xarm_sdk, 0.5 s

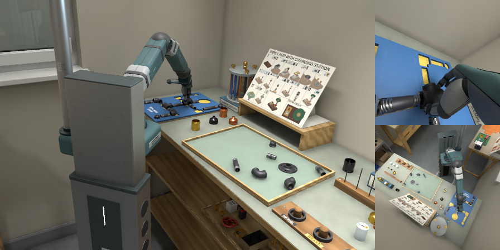R 779 2 38, 3 -7 -100, 100 8 2, 26, tips 16 18 124, 15 73 125, 6 45 63. Base. Camera -1030 -584 743, 87 28 -41, 32 -95 3
arm.set_servo_cartesian([778.9, 2.4, 37.6, 178.8, 4.2, 94.5])
arm.set_gripper_position(232)
arm.move_thumb(16.3, 18.0, 124.4)
arm.move_index(15.4, 73.5, 125.4)
arm.move_middle(6.2, 44.9, 62.9)
base.move(0.0, 0.0, 0.0)

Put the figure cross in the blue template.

arm.set_servo_cartesian([781.9, -2.3, 37.7, 179.5, 3.8, 94.0])
arm.set_gripper_position(101)
arm.move_thumb(16.6, 36.9, 120.5)
arm.move_index(16.7, 55.0, 121.5)
arm.move_middle(6.2, 45.0, 63.0)
